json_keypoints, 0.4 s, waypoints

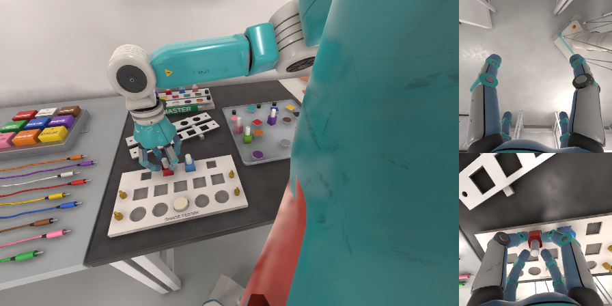R 402 -250 51, -1 2 -100, -98 18 1, 31, tips 0 -23 123, 21 0 123, 0 22 124, -23 0 123. L 349 442 527, 0 0 -100, 0 -100 0, 126, tips 0 73 123, 73 0 123, 0 -73 123, -73 0 123. Base. Head -60 45. Camera 117 -70 377, 35 -61 -71, -87 -50 0
{"right": {"points": [403.5, -251.6, 171.2, 427.4, -254.2, 50.9, 377.3, -244.9, 51.5], "thumb": [0.0, -22.6, 123.5], "index": [20.8, 0.0, 123.3], "middle": [0.0, 21.8, 123.6], "ring": [-23.0, 0.0, 123.3]}, "left": {"points": [349.6, 442.0, 646.5, 349.4, 369.0, 526.6, 349.4, 515.1, 526.5], "thumb": [0.0, 72.7, 123.1], "index": [72.8, 0.0, 123.1], "middle": [0.0, -72.8, 123.1], "ring": [-72.8, 0.0, 123.1]}, "base": [0.0, 0.0, 0.000], "head": [-1.047, 0.784]}

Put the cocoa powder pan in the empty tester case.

{"right": {"points": [403.6, -251.7, 171.6, 433.2, -255.3, 51.2, 371.8, -243.9, 52.0], "thumb": [0.0, -27.3, 123.4], "index": [27.5, 0.0, 123.4], "middle": [0.0, 28.0, 123.6], "ring": [-28.1, 0.0, 123.3]}, "left": {"points": [349.1, 441.9, 646.7, 349.0, 368.9, 526.6, 349.0, 515.0, 526.7]}, "base": [-0.2, -0.1, 0.000]}
